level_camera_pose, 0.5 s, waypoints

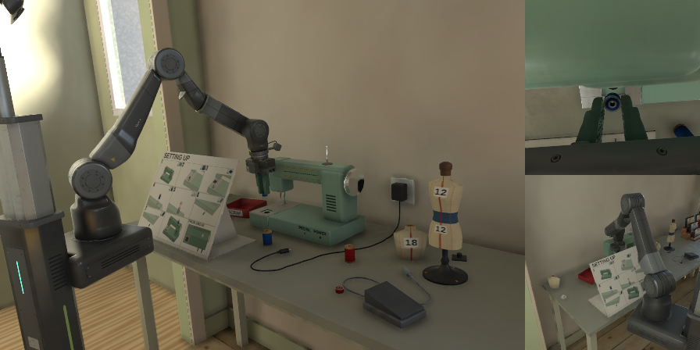R -25 390 1552, 5 100 4, 69 0 -73, 19. Base. Camera 524, -2 21 98, 100 8 0
R494597638505600504569500427019 B500500500

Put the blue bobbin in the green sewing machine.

R494609638505600504569500428016
